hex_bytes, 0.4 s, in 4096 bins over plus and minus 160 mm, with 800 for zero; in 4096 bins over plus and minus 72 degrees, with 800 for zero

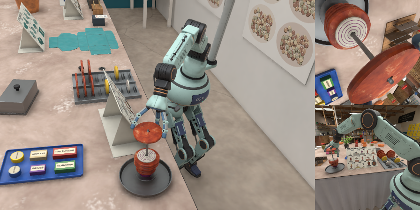R 22 811 993, -20 80 -56, -26 -60 -76, 142, tips 0 -86 144, 65 36 148, -69 39 146. Base. Camera 1060, 3 56 82, 100 -6 0

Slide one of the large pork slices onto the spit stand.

7FE6EB96A80080080016E800800800800800800800800800800800800
